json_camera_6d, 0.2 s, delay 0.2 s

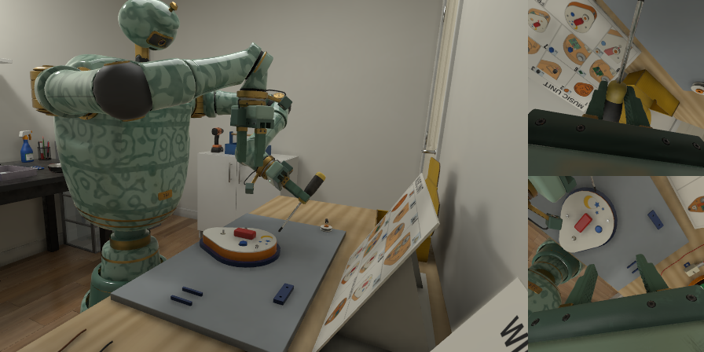R -33 -39 717, -5 98 18, 59 18 -79, 60. L 113 61 864, 75 62 -24, 10 24 96, 26. Base. Camera 1150, 4 -98 -19
{"right": {"position": [-0.033, -0.039, 0.717], "rotation": [0.808, -0.070, 0.584, 0.587, 0.177, -0.790], "gripper": 0.060}, "left": {"position": [0.113, 0.061, 0.864], "rotation": [-0.656, 0.745, -0.117, 0.105, 0.244, 0.964], "gripper": 0.026}, "base": [0.000, 0.000, 0.000]}

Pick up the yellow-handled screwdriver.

{"right": {"position": [0.025, -0.073, 0.798], "rotation": [0.808, -0.078, 0.583, 0.587, 0.175, -0.790], "gripper": 0.060}, "left": {"position": [0.085, 0.027, 0.879], "rotation": [-0.273, 0.945, 0.182, 0.666, 0.050, 0.745], "gripper": 0.000}, "base": [0.000, 0.000, 0.000]}
